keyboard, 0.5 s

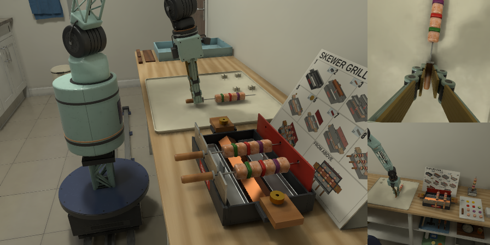R 36 438 1084, 15 99 3, 18 0 -98, 15. Base. Camera 482, -1 45 89, 100 3 0

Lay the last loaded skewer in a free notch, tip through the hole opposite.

> r35 x5
